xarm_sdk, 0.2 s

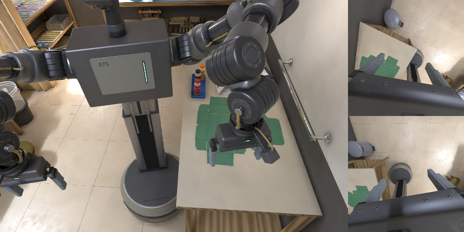R 510 -248 1248, 0 0 -100, 0 -100 0, 110. L 547 289 1320, 0 0 -100, 0 -100 0, 110. Base. Camera 831 112 1821, -67 6 -74, 14 99 -5
right.set_servo_cartesian([510.2, -247.5, 1248.1, -179.9, 0.1, 0.0])
right.set_gripper_position(850)
left.set_servo_cartesian([546.7, 289.4, 1320.5, -179.9, 0.1, 0.0])
left.set_gripper_position(850)
base.move(0.0, 0.0, 0.0)

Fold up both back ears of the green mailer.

right.set_servo_cartesian([509.2, -246.5, 1248.8, -180.0, 0.0, -0.1])
left.set_servo_cartesian([545.1, 290.7, 1321.1, -180.0, 0.0, 0.0])
base.move(-1.3, -0.1, 4.2)
